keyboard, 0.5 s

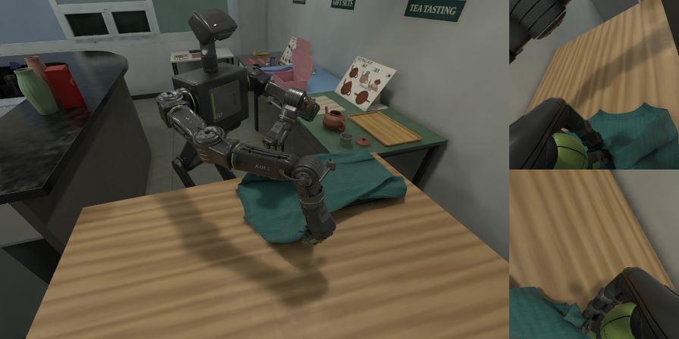R 150 567 408, -24 94 25, 66 34 -67, 0, tips 15 38 125, 21 51 125, 5 50 126, -12 47 122, -28 49 110. L 51 500 702, 0 100 0, 69 0 72, 0, tips 16 -35 126, 22 -51 126, 8 -51 127, -12 -47 122, -28 -49 109. Base. Camera 1488, -2 63 78, 100 3 0

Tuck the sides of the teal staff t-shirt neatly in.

L> d14 f40 s46 q1 x1
